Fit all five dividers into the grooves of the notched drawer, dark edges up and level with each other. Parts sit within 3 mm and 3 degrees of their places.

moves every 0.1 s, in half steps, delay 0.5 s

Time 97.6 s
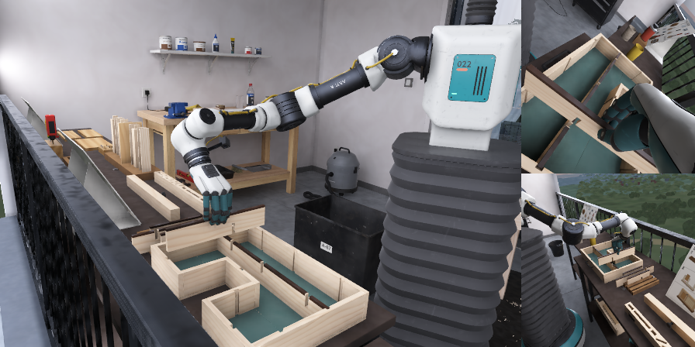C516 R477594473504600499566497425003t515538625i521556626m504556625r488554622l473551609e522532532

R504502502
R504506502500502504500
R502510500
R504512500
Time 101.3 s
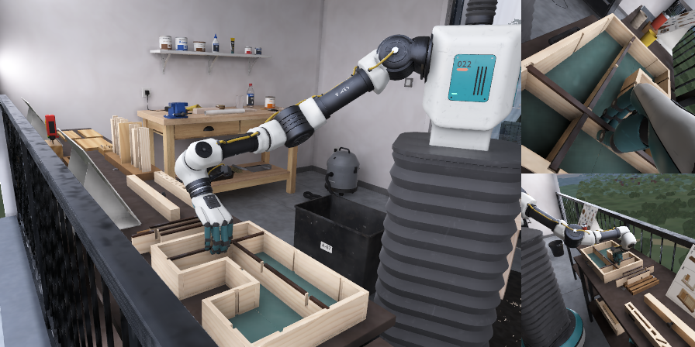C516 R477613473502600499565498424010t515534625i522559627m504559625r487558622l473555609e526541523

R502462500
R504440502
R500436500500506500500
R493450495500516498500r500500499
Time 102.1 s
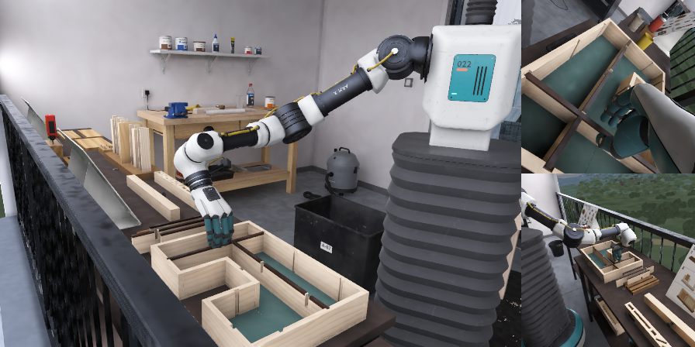C516 R476602473501600499564499423017t515531624i521563626m504563625r487564622l473565609e524537530

R453496488502560498500
R452496494500562498500
R452496498500562498500
R451496506500564498500
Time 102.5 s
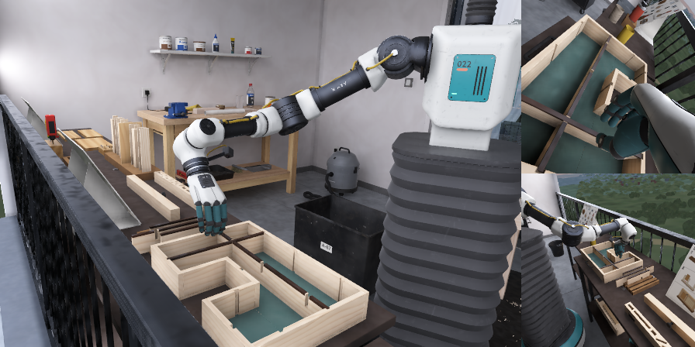C516 R470599470503600499541498409017t515531624i521563626m504563625r487563621l473565609e523534532

R452496510500564498500
R454496516500562498500
R457496521498562498500
R460496527498562500500
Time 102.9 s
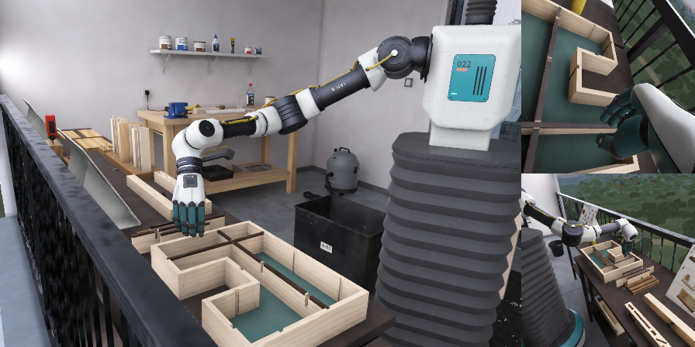C516 R461599468505600498502498400017t515531624i521563626m504563625r487563621l473565609e523534534

R462496531500564500500
R466496534498564498500
R471496537498562498500
R474496543498564500500
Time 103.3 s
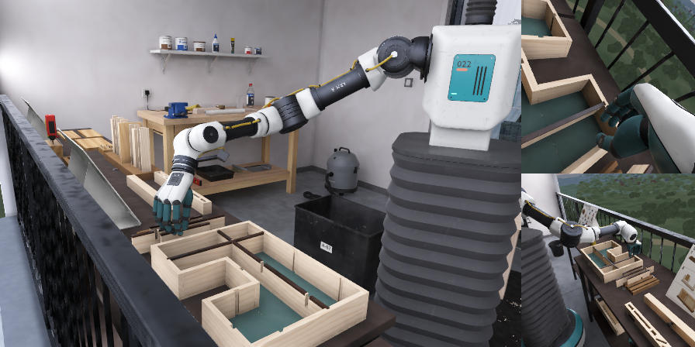C516 R449599471506600495452499412017t515531624i521563626m504563625r487563621l473565609e524534537

R480496544498564500500
R484498546498564500500
R490498547498564500500
R496496548498562500500
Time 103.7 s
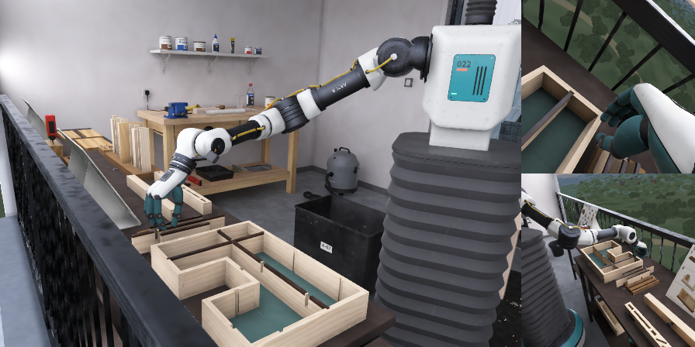C516 R442599477505600492421499439017t515531624i521563626m504563625r487563621l473565609e525535540

R502496549496562500500
R508494549496564500500
R512496546498564500500
R519496545498564502500
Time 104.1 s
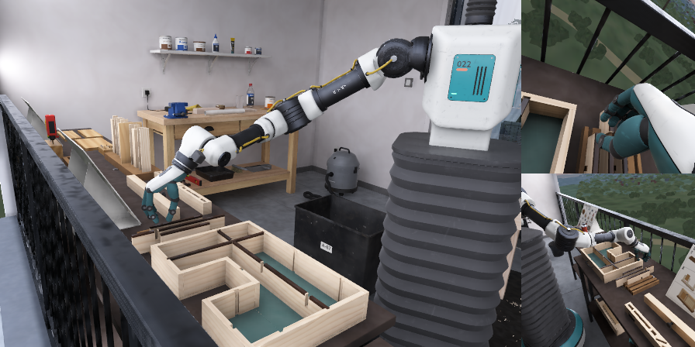C516 R437599487501599489402499481017t515531624i521563626m504563625r487563621l473565609e527536543

R523496541496562501500
R526496537498560502500
R526496532498554500500
R525496523498546500500
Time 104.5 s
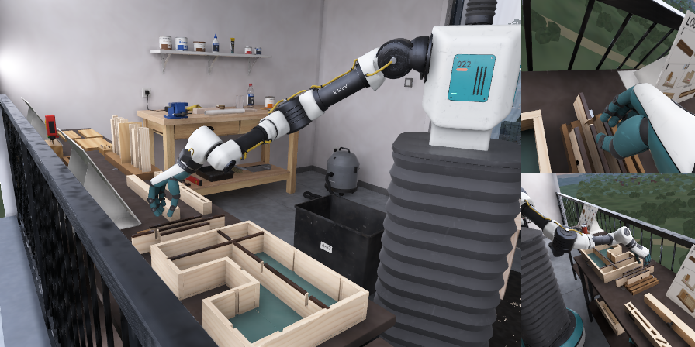C516 R437598497496599487404500527017t515531624i521563626m504563625r487563621l473565609e528536545

R520496517498534500500
R513498510500520500500
R507498505500510500500
hold
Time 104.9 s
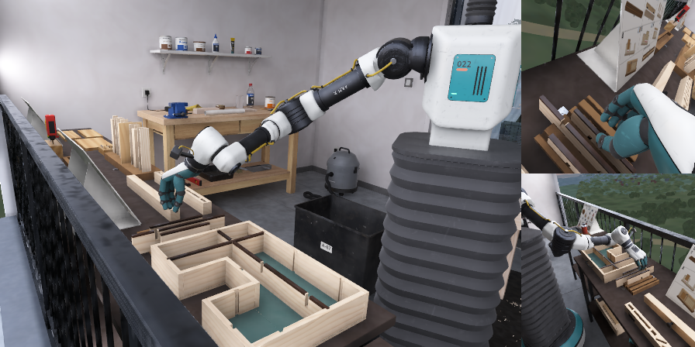C516 R441598506488599488425499566017t515531624i521563626m504563625r487563621l473565609e529537546

hold
hold
R504512499
R502528500
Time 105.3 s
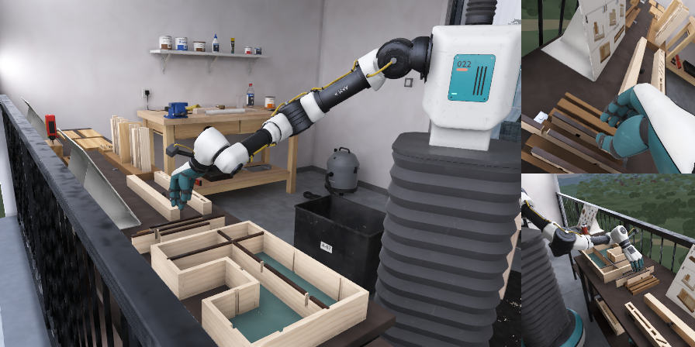C516 R444598510486598490441500581017t515531624i521563626m504563625r487563621l473565609e529538545

R502540500
R500544500500500500500
R502540498
R504528499
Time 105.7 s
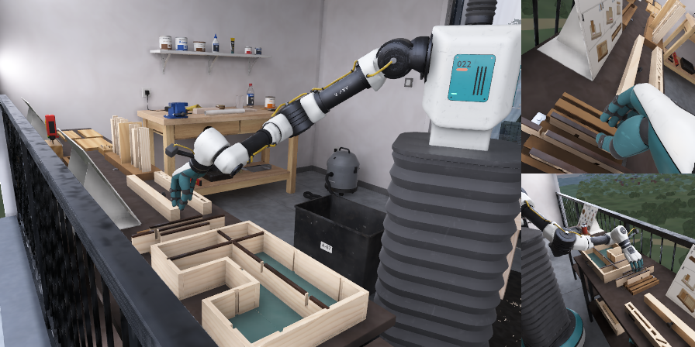C516 R444599510486598490442500581017t515531624i521563626m504563625r487563621l473565609e530539544

R504518499
R502512500
hold
hold
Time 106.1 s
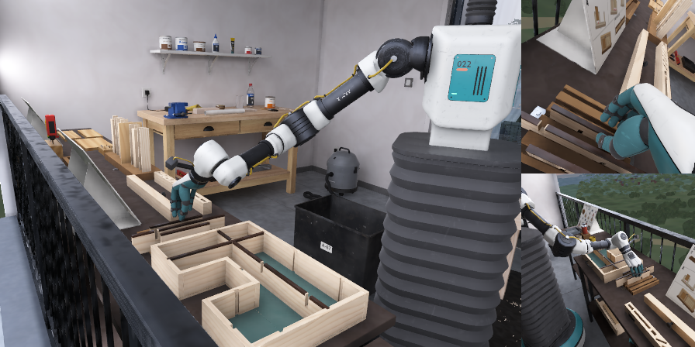C516 R444609510486599490442500581017t515531624i521563626m504563625r487563621l473565609e533546538

hold
Rt500505500i500494500m500495500r500496500l500496500
hold
Rt500505500i500494500m500495500r500496500l500496500
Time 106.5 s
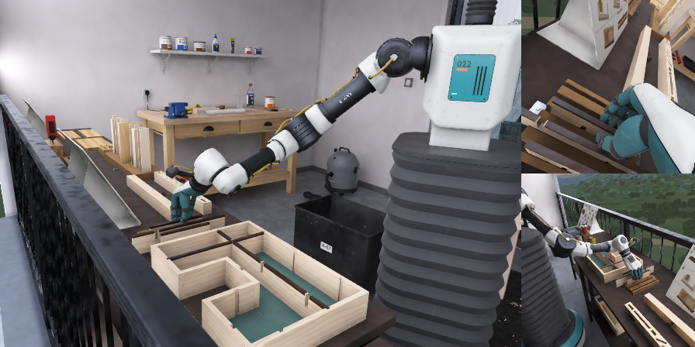C516 R444612510486598490442500581017t515531624i521563626m504563625r487563621l473565609e534548536

Rt500505500i500494500m500495500r500496500l500496500
Rt500505500i500494500m500495500r500496500l500496500
Rt500500499i500499499m500495500r500496500l500496500
Rt501507498i499496498m500499499r500492500l500493500
Rt501513495i499494497m500499498
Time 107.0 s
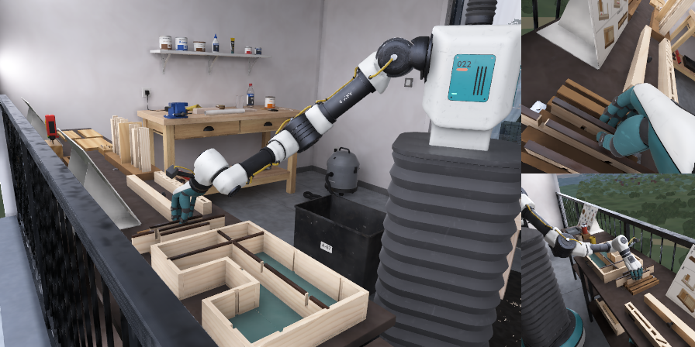C516 R444612510486598490442500581008t515535624i521558626m504559625r487560621l473561609e534548536

Rt502518494i499492497m501498498r501498499
Rr501496498l500499500
hold
Rt501516494m500498499r501497499
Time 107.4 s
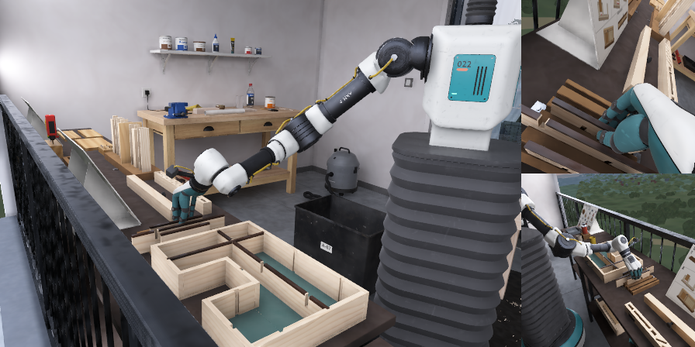C516 R444612510486598490442500581005t515535625i521555626m504555626r487554622l473555609e534548536

hold
R502498498500502500500r501496498l501498499
hold
R504496499
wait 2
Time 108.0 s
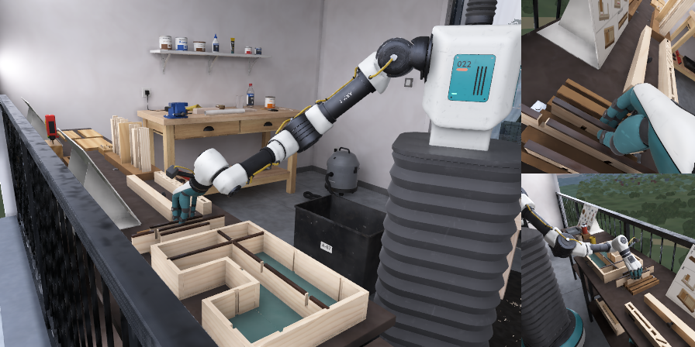C516 R444612510486598490441500581004t515536624i521554625m504555625r488554622l472553610e534548536

R502486500
R502472500
R502454498
R504438499
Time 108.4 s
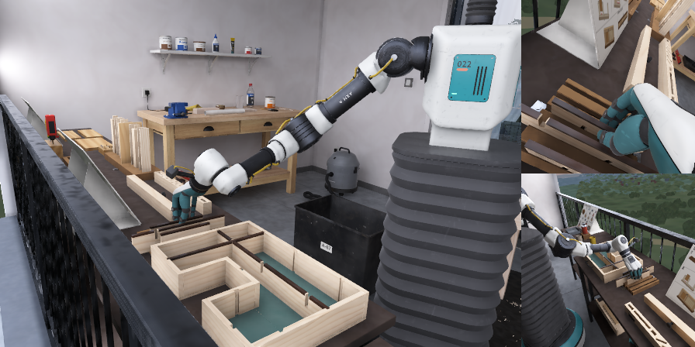C516 R444612510486598490442500581004t515536624i521554625m504555625r487554622l473553609e534548536

R502422500
R507418495
R532434474
R558458453500498500500
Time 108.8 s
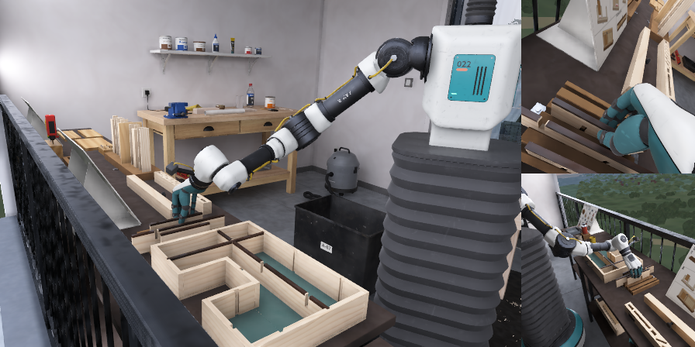C516 R444608510486598490442500581003t515536624i521555625m504555625r488553622l473553609e533545539

R574480439502496500500
R579492433502496500500
R583496430500496500500
R583498430500496500500
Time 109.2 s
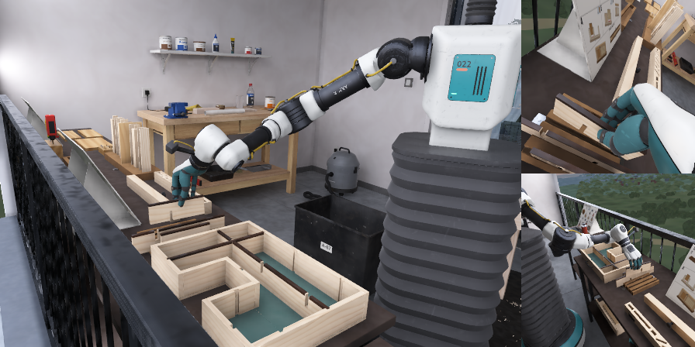C516 R446593508485598490442500581003t515537624i521555626m504555625r488552621l473551609e528533547

R583498430500496502500
R583498430
R581498432502496500500
R583500430502496500500
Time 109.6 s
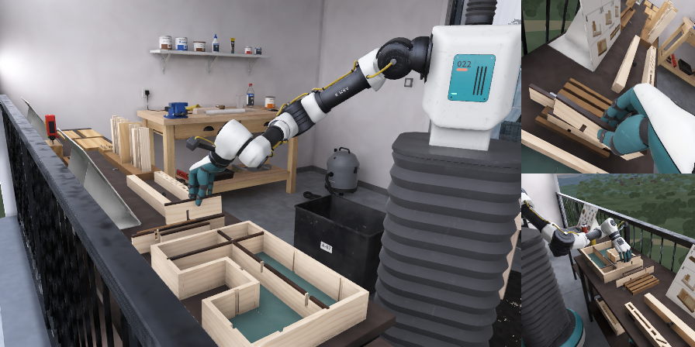C516 R465590493485598490439499580003t515537624i521555626m504555625r488552621l473551609e533542545

R583500430502496502500t500515495m500499500r500498499l500501500
R583498430
R583498432500496502500
R581500434
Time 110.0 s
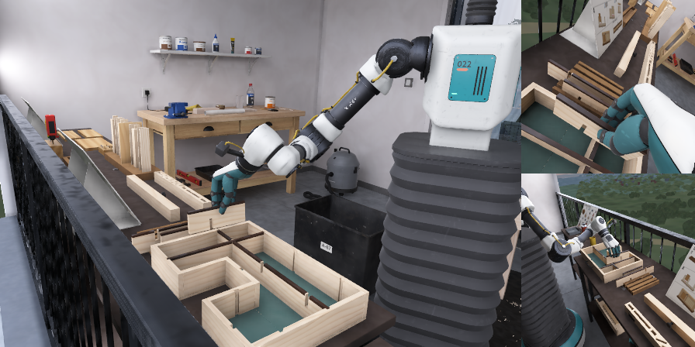C516 R480590480484598490438498578003t515537624i521555626m504555625r488552621l473551609e546559532

R572504440500496500500
R561510449
R536514470500498502500
R513514492
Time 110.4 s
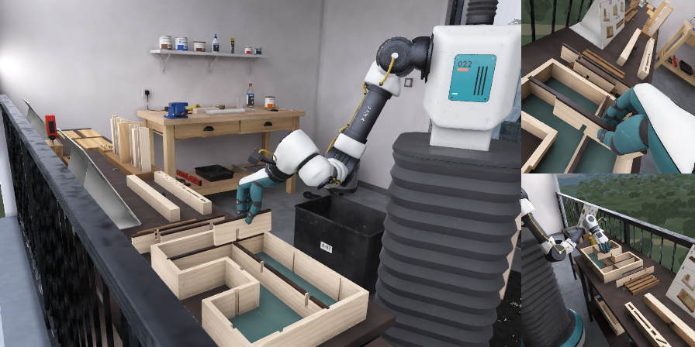C516 R500590464483598490435497576003t515537624i521556626m504555625r487553621l473552609e565571513

R502508502500500500500
hold
hold
R502496498
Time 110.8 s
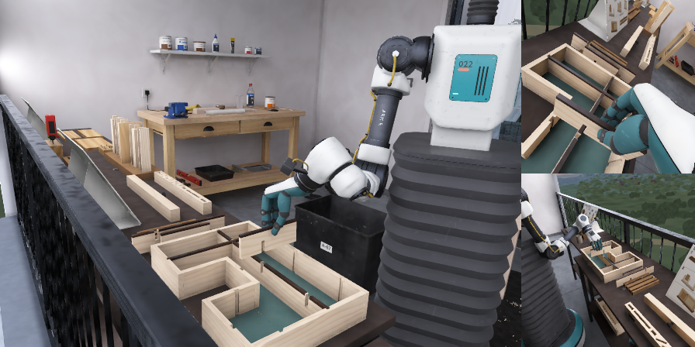C516 R510593455483598490434496575003t515537624i521556626m504555625r487553621l473552609e580573502

hold
hold
Rt499514495l499501500
R500498500
